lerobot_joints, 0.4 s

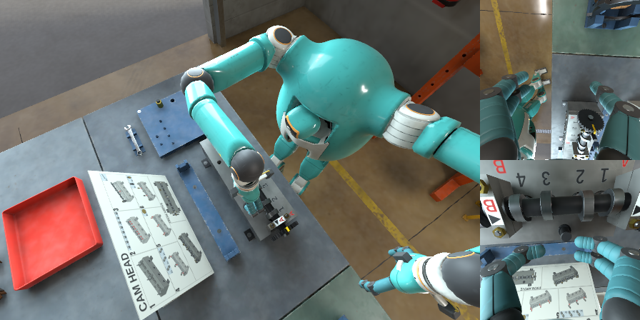R joints 104 34 -68 88 95 -94 1, 467 16 155, 5 3 -100, 26 96 4, 40, tips 0 -29 130, 12 28 131, -12 28 131. L joints 121 100 -94 109 -68 96 18, 386 390 228, -1 1 -100, 97 -26 -1, 95, tips 0 57 145, 12 -56 146, -12 -56 147. Torso joints 472. Base. Camera 597 123 822, -29 -29 -91, -68 73 -1
{"right_j1.pos": 104.3, "right_j2.pos": 33.9, "right_j3.pos": -68.0, "right_j4.pos": 87.5, "right_j5.pos": 94.7, "right_j6.pos": -94.3, "right_j7.pos": 1.3, "right_grip.pos": 32, "right_thumb_x.pos": 0.0, "right_thumb_y.pos": -29.4, "right_thumb_z.pos": 130.3, "right_index_x.pos": 11.5, "right_index_y.pos": 27.9, "right_index_z.pos": 130.8, "right_middle_x.pos": -11.5, "right_middle_y.pos": 27.9, "right_middle_z.pos": 130.9, "left_j1.pos": 121.0, "left_j2.pos": 99.5, "left_j3.pos": -94.2, "left_j4.pos": 108.5, "left_j5.pos": -67.7, "left_j6.pos": 95.9, "left_j7.pos": 17.8, "left_grip.pos": 75, "left_thumb_x.pos": 0.0, "left_thumb_y.pos": 56.6, "left_thumb_z.pos": 145.3, "left_index_x.pos": 11.5, "left_index_y.pos": -55.7, "left_index_z.pos": 146.5, "left_middle_x.pos": -11.5, "left_middle_y.pos": -55.5, "left_middle_z.pos": 146.9, "t1.pos": 471.8, "forward.pos": 0.0, "left.pos": 0.0, "turn_left.pos": 0.0}

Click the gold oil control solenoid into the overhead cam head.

{"right_j1.pos": 99.3, "right_j2.pos": 48.7, "right_j3.pos": -64.6, "right_j4.pos": 100.4, "right_j5.pos": 96.9, "right_j6.pos": -96.2, "right_j7.pos": -1.0, "right_grip.pos": 32, "right_thumb_x.pos": 0.0, "right_thumb_y.pos": -28.8, "right_thumb_z.pos": 130.1, "right_index_x.pos": 11.5, "right_index_y.pos": 27.7, "right_index_z.pos": 130.9, "right_middle_x.pos": -11.5, "right_middle_y.pos": 28.5, "right_middle_z.pos": 130.8, "left_j1.pos": 121.0, "left_j2.pos": 99.5, "left_j3.pos": -94.2, "left_j4.pos": 108.6, "left_j5.pos": -67.8, "left_j6.pos": 95.9, "left_j7.pos": 17.8, "left_grip.pos": 76, "left_thumb_x.pos": 0.0, "left_thumb_y.pos": 56.9, "left_thumb_z.pos": 145.3, "left_index_x.pos": 11.5, "left_index_y.pos": -55.9, "left_index_z.pos": 146.2, "left_middle_x.pos": -11.5, "left_middle_y.pos": -55.7, "left_middle_z.pos": 146.9, "t1.pos": 471.6, "forward.pos": 0.0, "left.pos": 0.0, "turn_left.pos": 0.0}
